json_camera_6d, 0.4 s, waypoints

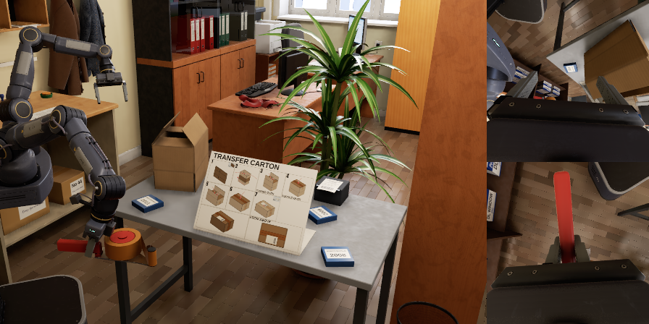R -455 263 1474, -36 86 38, 9 -37 93, 22. L -591 -281 2234, 20 97 -13, 91 -14 38, 110. Base. Camera 932, 2 -93 -37
{"right": {"position": [-0.455, 0.263, 1.474], "rotation": [-0.930, -0.363, -0.055, 0.089, -0.369, 0.925], "gripper": 0.022}, "left": {"position": [-0.591, -0.281, 2.234], "rotation": [-0.354, 0.199, 0.914, 0.913, -0.139, 0.384], "gripper": 0.110}, "base": [0.000, 0.000, 0.000]}

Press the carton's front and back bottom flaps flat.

{"right": {"position": [-0.454, 0.262, 1.473], "rotation": [-0.933, -0.356, -0.054, 0.089, -0.372, 0.924], "gripper": 0.000}, "left": {"position": [-0.590, -0.281, 2.234], "rotation": [-0.354, 0.198, 0.914, 0.913, -0.139, 0.384], "gripper": 0.110}, "base": [0.001, 0.028, -0.036]}
